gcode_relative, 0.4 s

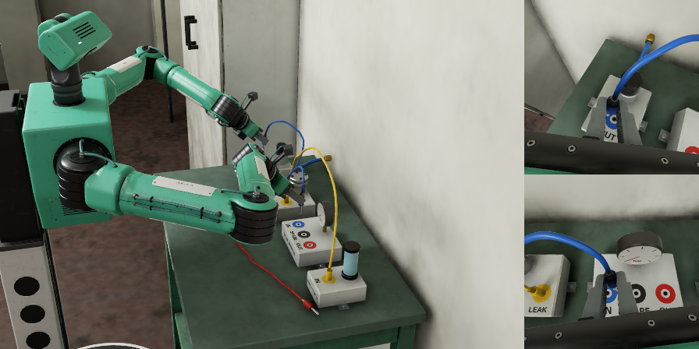R 647 -71 146, 70 4 -71, 14 -99 8, 14. L 646 342 145, 65 27 -71, 30 -95 -9, 14. Base. Camera 151 -1611 1103, 21 85 -48, 97 -25 0

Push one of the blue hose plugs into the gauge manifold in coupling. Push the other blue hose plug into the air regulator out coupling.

T1 G91 G1 X2.9 Y5.3 Z-7.3 A4.4 B-3.4 C-4.5 S0.3
T2 G91 G1 X3.1 Y-1.7 Z-7.7 A-2.9 B-5.3 C4.9 S0.0
